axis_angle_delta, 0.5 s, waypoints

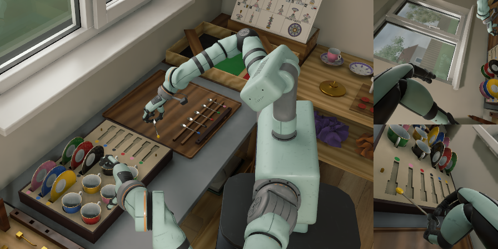R 493 -350 97, -1 0 -100, 87 50 -1, 4, tips 15 27 90, 15 50 91, 5 38 53. L 471 310 451, 59 -26 -77, -30 81 -50, 81, tips 13 10 103, 18 -89 104, 3 -90 105. Camera 241 1026 1259, 7 -77 -64, -99 -15 7

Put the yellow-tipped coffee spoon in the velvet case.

right position: 10.1 0.5 0.0; rotation: 0.00 -0.02 -1.00 33.3; gripper: 0.0; thumb: 0.0 0.7 -0.3; index: 0.1 -0.6 -0.3; middle: 0.0 0.0 0.0
left position: -0.1 0.0 0.0; rotation: 0.26 -0.86 0.43 0.2; thumb: 0.0 0.0 0.0; index: 0.0 0.0 0.0; middle: 0.0 0.0 0.0
